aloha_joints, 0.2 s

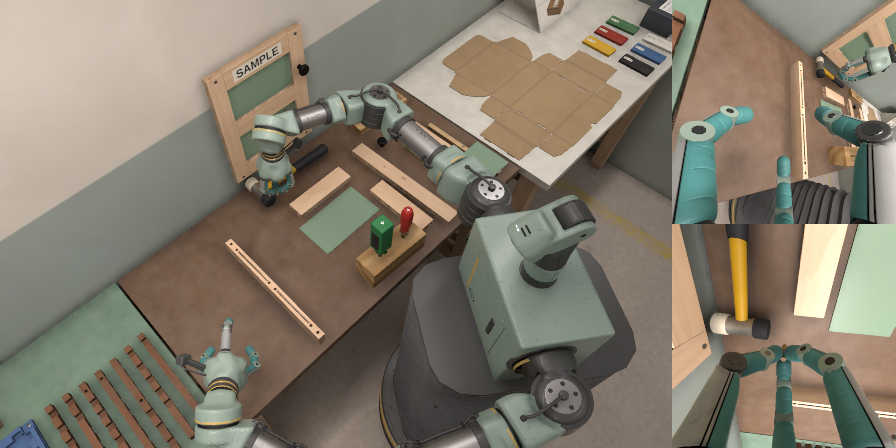R joints 96 65 -89 85 -129 115 61, 510 -479 114, 6 -4 -100, -18 98 -5, 4, tips 0 -10 146, 8 5 146, -9 5 146. L joints 80 16 -64 56 -90 83 -90, 642 -37 169, 1 -82 -57, -15 -56 81, 78, tips 0 47 147, 41 -24 147, -40 -24 146. Torso joints 276. Base. Camera 435 373 1233, -5 -54 -84, -99 15 -3
[1.402, 0.283, -1.122, 0.976, -1.568, 1.453, -1.576, 0.55, 0.000, 0.047, 0.147, 0.041, -0.024, 0.147, -0.040, -0.024, 0.146, 1.674, 1.136, -1.551, 1.485, -2.259, 2.004, 1.072, 0.03, 0.000, -0.010, 0.146, 0.008, 0.005, 0.146, -0.009, 0.005, 0.146, 0.276, 0.000, 0.000, 0.000]

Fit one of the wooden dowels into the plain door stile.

[1.402, 0.284, -1.121, 0.978, -1.567, 1.452, -1.575, 0.55, 0.000, 0.047, 0.147, 0.041, -0.024, 0.147, -0.040, -0.024, 0.146, 1.652, 0.918, -1.551, 1.287, -2.245, 1.969, 1.006, 0.00, 0.000, -0.006, 0.144, 0.003, 0.002, 0.143, -0.004, 0.002, 0.143, 0.276, 0.000, 0.000, 0.000]
